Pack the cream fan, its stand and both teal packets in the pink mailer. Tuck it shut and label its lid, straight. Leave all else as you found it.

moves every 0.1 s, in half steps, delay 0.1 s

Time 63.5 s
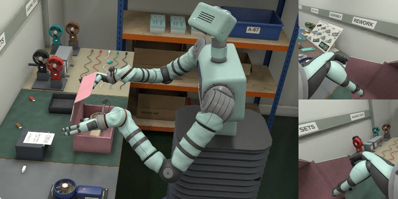C532 R443750665425544451445500584081t512490603i518590604m503590605e541756713 L441750585428544554560500580080t513510603i518412605m503410605e540764541

R514496477 L514498521
R519498481 L518498516
R523498480 L524496516
R526498477i500495502e515522473 L527496521500500500500e510506509
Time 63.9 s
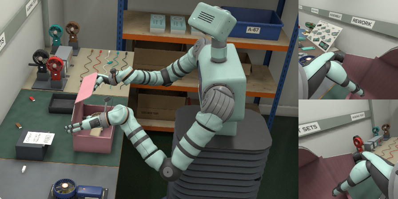C532 R446750661425544451446500584081t512490603i517594602m503590605e543759710 L444750589428544554560500580080t513510603i517407603m503410605e542766544

R527498473i501492503e517526466 L530498524i501505502
R530500472i501490504e515520473 L534500525i502507503
R529502474i501491503e512516483 L532502525i501507503
R529502474500496500500i501493503e511510491 L530502524500504500500i501506502
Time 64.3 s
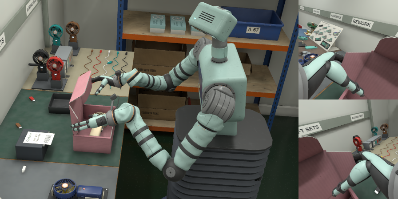C532 R453750657425544451446500584081t512489603i518590604m503590605e547764705 L450750593428544554559500580080t513510603i518409604m503410605e545768547

R525502472500488500500 L528500525500512500500
R527498473500482500500i500497501 L528498525500518500500
R530498478500482500500 L531498520500520500500
R531494482500480500500i499499500 L533496515500520500500i500501500
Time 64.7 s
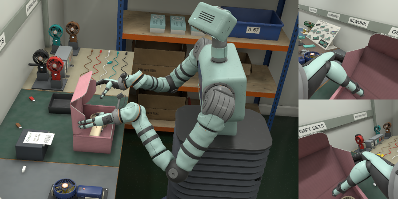C532 R458750651429544445438500579081t512490603i518586605m503590605e549764707 L456750599433543560567500575080t513510603i518414605m503410605e548769544

R534492486500478500500i499500500 L536492511500520500500i500500501
R528492498503476499500t500505501i500497501m500494500 L527490500496524499500t500495501i500503501m500506500e499486451
R510490520508472494500t500511501i501497501m500489500e492456571 L509490480491528495500t500489501m500511500e481466427
R495490536513470492500t500512501m500488500e486432586 L492490464488532492500t500487501i500501500m500512500
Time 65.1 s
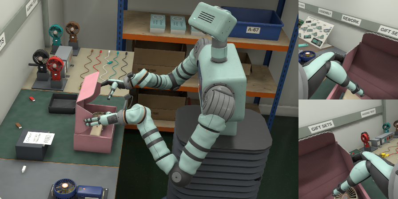C532 R464750650440546434426499567081t513492604i517589604m503587605e550760717 L463750600444546569578501563080t513508604i518412605m503413605e548766534

R489490543514468490500t500506500m500490500 L484490457486534491500t500496501i500501500m500499500
R486488546514466490500t500505500i500499500m500502500 L482488457483534493500t500497501i500502500m500497500
R484486545516466490500t500504500i500496501m501500500 L482488457484532491500t500496501i500504501m500501500
R480488542515464492500t500507501i499494501m500499500 L477488459485534493500t500493500i500505500
